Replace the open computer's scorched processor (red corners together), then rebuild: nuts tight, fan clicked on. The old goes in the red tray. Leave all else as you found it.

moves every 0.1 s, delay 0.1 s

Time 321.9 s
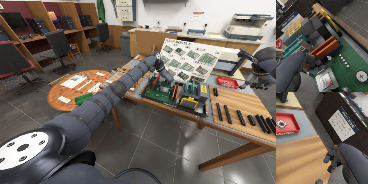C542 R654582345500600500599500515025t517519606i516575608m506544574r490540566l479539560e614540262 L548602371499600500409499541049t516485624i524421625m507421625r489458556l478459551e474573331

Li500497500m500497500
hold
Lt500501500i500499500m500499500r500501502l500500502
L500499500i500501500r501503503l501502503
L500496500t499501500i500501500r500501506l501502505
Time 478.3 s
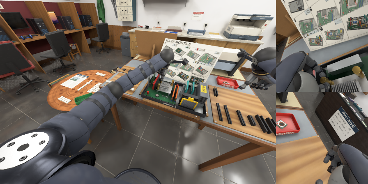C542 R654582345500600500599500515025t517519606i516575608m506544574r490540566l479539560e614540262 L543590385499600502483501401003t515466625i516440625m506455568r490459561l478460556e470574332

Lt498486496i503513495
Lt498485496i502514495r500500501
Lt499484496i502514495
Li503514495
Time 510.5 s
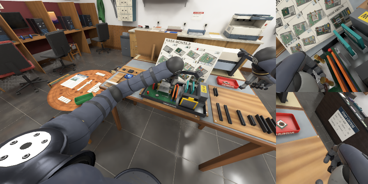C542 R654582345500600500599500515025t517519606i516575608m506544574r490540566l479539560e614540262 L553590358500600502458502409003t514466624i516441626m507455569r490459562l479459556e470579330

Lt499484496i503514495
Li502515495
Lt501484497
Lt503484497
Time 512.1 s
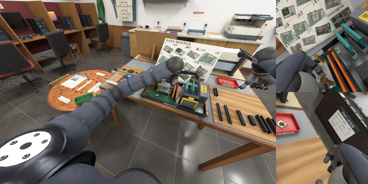C542 R654582345500600500599500515025t517519606i516575608m506544574r490540566l479539560e614540262 L553590358500600502458502409004t516466624i516440626m507455569r490459562l479459556e470579330

Lt498487496
Lt498486496i503514495
Lt498485496i504514495
hold
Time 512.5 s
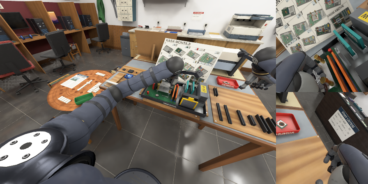C542 R654582345500600500599500515025t517519606i516575608m506544574r490540566l479539560e614540262 L553590358500600502458502409003t514466624i517441626m507455569r490459562l479459556e470579330

Lt499484496i503515495
Li502515495
Lt502484497
Lt496497500i503502500
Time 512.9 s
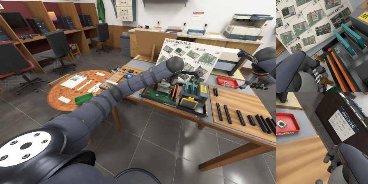C542 R654582345500600500599500515025t517519606i516575608m506544574r490540566l479539560e614540262 L553590358500600502458502409000t509464624i523444626m507455569r490459562l479459556e470579330

Lt495499500i503499500
Lt494501500i504498500
Lt498502500i502497500
Lt504505500i497494500
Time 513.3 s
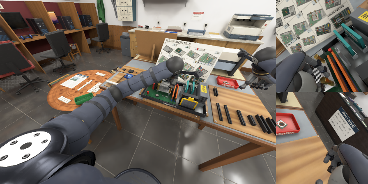C542 R654582345500600500599500515025t517519606i516575608m506544574r490540566l479539560e614540262 L553590358500600502458502409000t503464625i527443626m507455569r490459562l479459556e470579330

Lt510506500i491494500
Lt513506500i488495500
Lt510502499i492499500
Lt505494498i496506499
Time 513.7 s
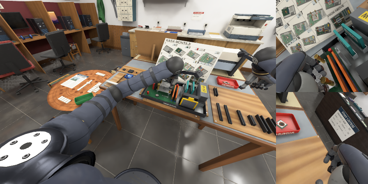C542 R654582345500600500599500515025t517519606i516575608m506544574r490540566l479539560e614540262 L553590358500600502458502409009t514470625i518436626m507455569r490459562l479459556e470579330

Lt502487497i501514497
Lt501485496i502516496
Lt497487497
hold
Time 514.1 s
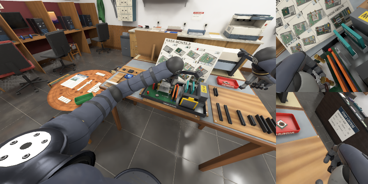C542 R654582345500600500599500515025t517519606i516575608m506544574r490540566l479539560e614540262 L553590358500600502458502409003t517466624i516441626m507455569r490459562l479459556e470579330

Lt497486496i503514495
Li504514495
Lt498485496i504515495
Lt499484496i503515495
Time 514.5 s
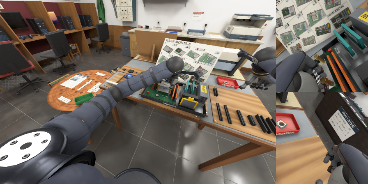C542 R654582345500600500599500515025t517519606i516575608m506544574r490540566l479539560e614540262 L553590358500600502458502409003t513466624i518441626m507455569r490459562l479459556e470579330

Li502515495
Lt501484496
Lt502484497i499514495
Lt496498500i502501500
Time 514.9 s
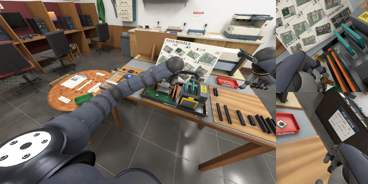C542 R654582345500600500599500515025t517519606i516575608m506544574r490540566l479539560e614540262 L553590358500600502458502409000t508463624i524444626m507455569r490459562l479459556e470579330

Lt495501500i504498500
Lt497502500i504497500
Lt501505500i500495500
Lt507507500i493493500
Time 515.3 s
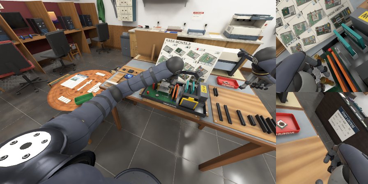C542 R654582345500600500599500515025t517519606i516575608m506544574r490540566l479539560e614540262 L553590358500600502458502409000t503464624i528443626m507455569r490459562l479459556e470579330

Lt512506500i488494500
Lt512503500i490497500
Lt507497499i495504499
Lt503490498i500511498
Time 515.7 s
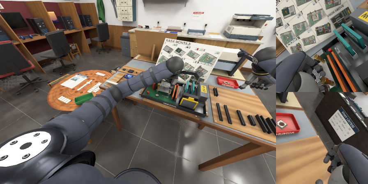C542 R654582345500600500599500515025t517519606i516575608m506544574r490540566l479539560e614540262 L553590358500600502458502409009t515470625i516436626m507455569r490459562l479459556e470579330

Lt501485496i502516496
Lt498486496i502514496
Lt497487496
Lt497487496i502514495
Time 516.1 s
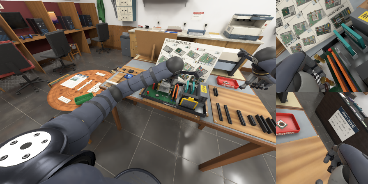C542 R654582345500600500599500515025t517519606i516575608m506544574r490540566l479539560e614540262 L553590358500600502458502409003t515466624i516441626m507455569r490459562l479459556e470579330

Lt498486496i503514495
Lt498485496i504514495
hold
Lt499484496i503515495
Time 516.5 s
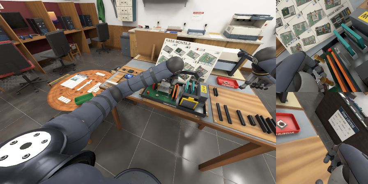C542 R654582345500600500599500515025t517519606i516575608m506544574r490540566l479539560e614540262 L553590358500600502458502409002t512466624i519441626m507455569r490459562l479459556e470579330

Lt501484497
Lt502484497i500515496
Lt497497500i503502500
Lt495500499i504499500
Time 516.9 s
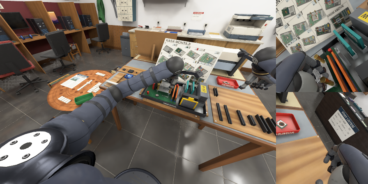C542 R654582345500600500599500515025t517519606i516575608m506544574r490540566l479539560e614540262 L553590358500600502458502409000t508463625i524444626m507455569r490459562l479459556e470579330

Lt495501499i505498499
Lt498503500i501496500
Lt505506500i496494500
Lt511506500i490494500
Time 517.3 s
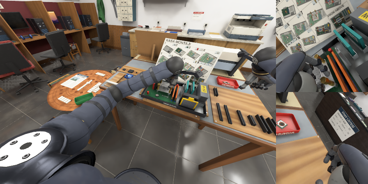C542 R654582345500600500599500515025t517519606i516575608m506544574r490540566l479539560e614540262 L553590358500600502458502409002t503465624i528441626m507455569r490459562l479459556e470579330

Lt513505500i489496500
Lt509500500i492500500
Lt504493499i497508499
Lt501486497i501514497
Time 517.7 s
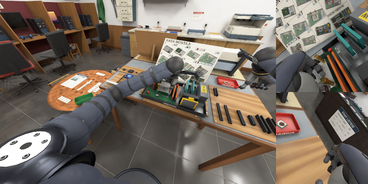C542 R654582345500600500599500515025t517519606i516575608m506544574r490540566l479539560e614540262 L553590358500600502458502409009t516470624i516437626m507455569r490459562l479459556e470579330

Lt500485496i502515496
Lt497487496
Lt497487496i502514495
Lt497486496i503514495
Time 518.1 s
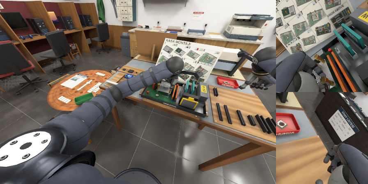C542 R654582345500600500599500515025t517519606i516575608m506544574r490540566l479539560e614540262 L553590358500600502458502409003t516466624i516441626m507455569r490459562l479459556e470579330

Lt498485496i504514495
hold
Lt499484496i504515495
Lt500484496
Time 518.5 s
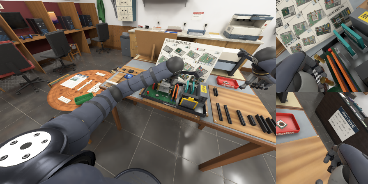C542 R654582345500600500599500515025t517519606i516575608m506544574r490540566l479539560e614540262 L553590358500600502458502409002t512465624i519441626m507455569r490459562l479459556e470579330

Lt501484497
Li498514496
Lt496499500i503500500
Lt495501499i505498500
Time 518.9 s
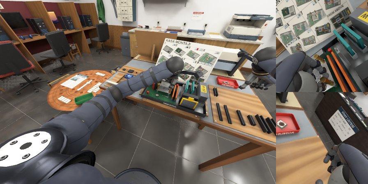C542 R654582345500600500599500515025t517519606i516575608m506544574r490540566l479539560e614540262 L553590358500600502458502409000t507463625i524445626m507455569r490459562l479459556e470579330

Lt496502500i503496500
Lt502505500i498494500
Lt509507500i492493500
Lt513506500i488495500
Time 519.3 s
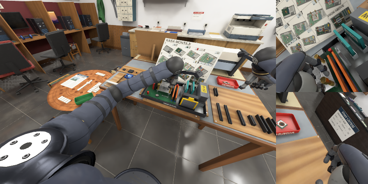C542 R654582345500600500599500515025t517519606i516575608m506544574r490540566l479539560e614540262 L553590358500600502458502409004t504466625i526440626m507455569r490459562l479459556e470579330

Lt511502499i491499500
Lt506495499i496505499
Lt502488497i500512497
Lt501485496i502515496
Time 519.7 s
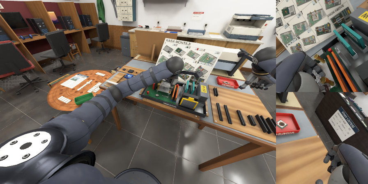C542 R654582345500600500599500515025t517519606i516575608m506544574r490540566l479539560e614540262 L553590358500600502458502409006t517468624i516439625m507455569r490459562l479459556e470579330

Lt497487496i502514496
hold
Lt497487497i503514496
Lt498486496
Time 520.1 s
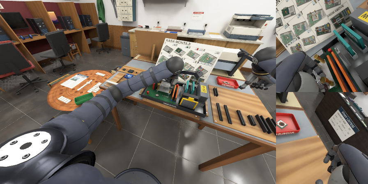C542 R654582345500600500599500515025t517519606i516575608m506544574r490540566l479539560e614540262 L553590358500600502458502409003t515466624i516441625m507455569r490459562l479459556e470579330

Lt498485496i504514495
Lt499484496
Li503515495
Lt501484497
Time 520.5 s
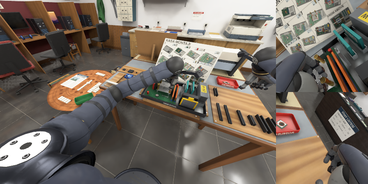C542 R654582345500600500599500515025t517519606i516575608m506544574r490540566l479539560e614540262 L553590358500600502458502409002t511465624i520442626m507455569r490459562l479459556e470579330

Lt502484497i500514496
Lt496498500i503501500
Lt494500500i504499500
Lt495501499i504498499
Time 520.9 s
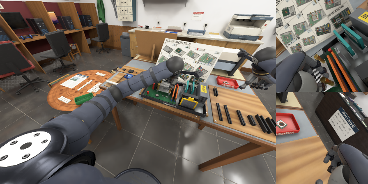C542 R654582345500600500599500515025t517519606i516575608m506544574r490540566l479539560e614540262 L553590358500600502458502409000t506464625i525444626m507455569r490459562l479459556e470579330

Lt499503499i500496499
Lt506506500i494493500
Lt512507500i489493500
Lt513505500i490496501
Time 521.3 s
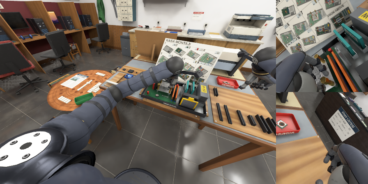C542 R654582345500600500599500515025t517519606i516575608m506544574r490540566l479539560e614540262 L553590358500600502458502409005t506467624i524439625m507455569r490459562l479459556e470579330

Lt508499499i494502500
Lt504491498i499510498
Lt501485497i501516497
Lt498486497i502515496
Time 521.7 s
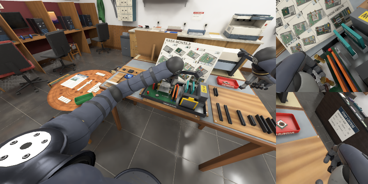C542 R654582345500600500599500515025t517519606i516575608m506544574r490540566l479539560e614540262 L553590358500600502458502409004t517467624i516440625m507455569r490459562l479459556e470579330

Lt497487497
Li503514495
Lt498486496
Lt498485496i504514495
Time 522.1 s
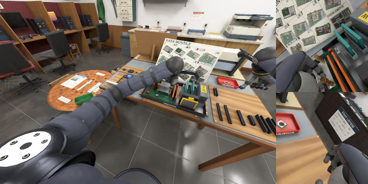C542 R654582345500600500599500515025t517519606i516575608m506544574r490540566l479539560e614540262 L553590358500600502458502409003t514466624i516441626m507455569r490459562l479459556e470579330

hold
Lt499484496i503515495
hold
Lt501484496i500515495
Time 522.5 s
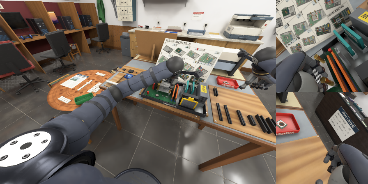C542 R654582345500600500599500515025t517519606i516575608m506544574r490540566l479539560e614540262 L553590358500600502458502409001t510465625i522442626m507455569r490459562l479459556e470579330

Lt504488498i499511497
Lt502492499i501506498
Lt497499499i503500499
Lt495501499i505498499
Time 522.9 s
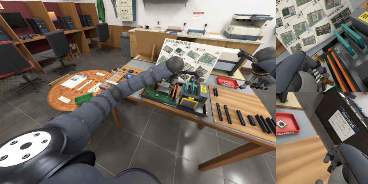C542 R654582345500600500599500515025t517519606i516575608m506544574r490540566l479539560e614540262 L553590358500600502458502409000t507463625i525445626m507455569r490459562l479459556e470579330

Lt497503500i501496500
Lt503506500i496493500
Lt509507500i491493500
Lt511505500i489495500
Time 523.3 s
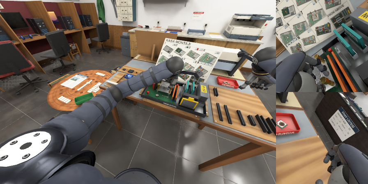C542 R654582345500600500599500515025t517519606i516575608m506544574r490540566l479539560e614540262 L553590358500600502458502409005t505467624i525439625m507455569r490459562l479459556e470579330

Lt499499500i501501500
Lt502500500i497500500m499501504r500500502l500501501
Lt503501500i497499500l500500502
Lt505497500i494499500m499501504r500501503l500502503
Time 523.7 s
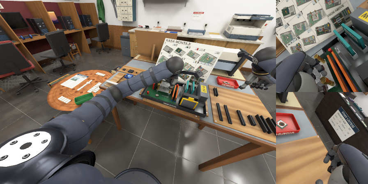C542 R654582345500600500599500515025t517519606i516575608m506544574r490540566l479539560e614540262 L553590358500600502458502409007t511469624i520437625m506456571r490459563l479460557e470579330

Lt503494500i498503500m500501502
Lt501495500i500505500
Lt501500500i500505500
hold
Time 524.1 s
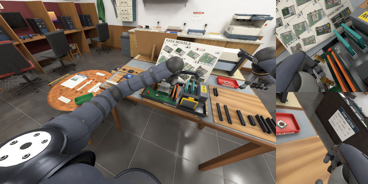C542 R654582345500600500599500515025t517519606i516575608m506544574r490540566l479539560e614540262 L553590358500600502458502409004t515467625i516439626m506457574r490460566l478461559e470579330

Lt501494498i501504498
Lt501488497i501508497m500500497r500500498l501499498
Lt501485496i502510496r500500497
Lm500500497l501499497
Lt501487496i502510497m500500497r500500497
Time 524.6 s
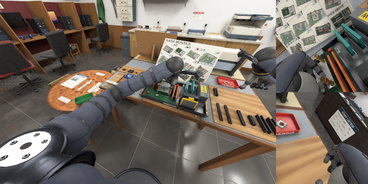C542 R654582345500600500599500515025t517519606i516575608m506544574r490540566l479539560e614540262 L553590358500600502458502409002t515466624i516440625m506456572r490460564l479460558e470579330

L500500500t501488496m500500497r500500497l500500498
Lm500500497l500500498
Lm500500497r500500497l500500498
hold
Li501511496m500500497r500499497l500499498
hold
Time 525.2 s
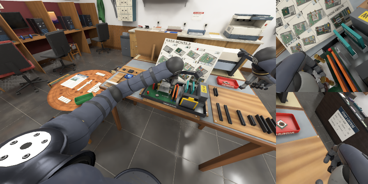C542 R654582345500600500599500515025t517519606i516575608m506544574r490540566l479539560e614540262 L553590358500600502458502409002t515465624i516440625m506456567r490460559l479460554e470579330

Lm500500497r500499498l500499498
hold
hold
Lm500499499r499499499l500499499
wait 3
Lt501491497i501509497m500500501r500500501l500500501
Lt500502500i500498500m500500502r500501502
Lt500505500i500495500m500500503l500501502
Lr500501502l501501502
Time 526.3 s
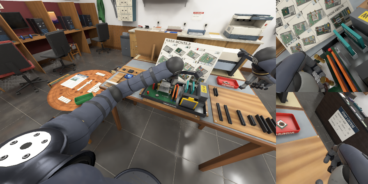C542 R654582345500600500599500515025t517519606i516575608m506544574r490540566l479539560e614540262 L553590358500600502458502409004t515466624i516440625m507455564r490458557l478458552e470579330

Lt501503500m500500502r500500502
Lt501501500i499499500m500500502r500500502l501500502
Lr500500502
Lt501496499i500504499m500500502
Lt501489498i501511498r500500501
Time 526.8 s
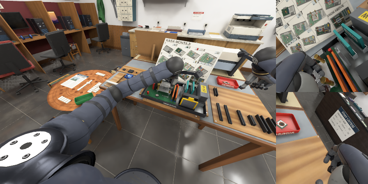C542 R654582345500600500599500515025t517519606i516575608m506544574r490540566l479539560e614540262 L553590358500600502458502409010t515470624i515435625m507455567r490459560l478459555e470579330

Lt501484497i502516497r500500501l500500501
Lt498486497i503514497m500500501
Li502513496
Lt498486496i503514495r500500501
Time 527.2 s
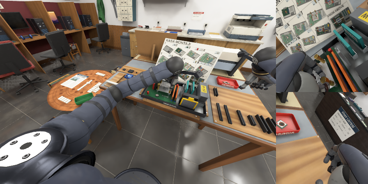C542 R654582345500600500599500515025t517519606i516575608m506544574r490540566l479539560e614540262 L553590358500600502458502409003t516466624i516440625m507456569r490459562l478459556e470579330

Lt498486496
Lt498485496i503514495m500500501
Lt498484496i503514495
Li503514495
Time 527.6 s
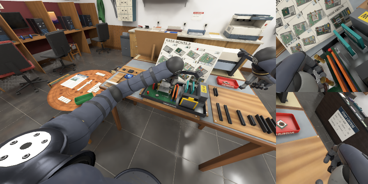C542 R654582345500600500599500515025t517519606i516575608m506544574r490540566l479539560e614540262 L553590358500600502458502409002t513465625i518441625m507456569r490459562l478459556e470579330

Lt501483496i503515495
hold
Lt497497500i503502500
Lt496500500i503499500
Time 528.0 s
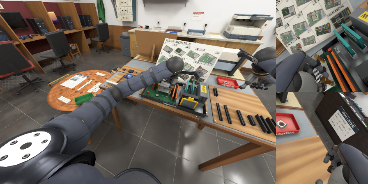C542 R654582345500600500599500515025t517519606i516575608m506544574r490540566l479539560e614540262 L553590358500600502458502409000t507462624i525444625m507456570r490459562l478459556e470579330

Lt495501500i504497500
Lt498503500i501496500
Lt504506500i496494500
Lt510507500i490493500
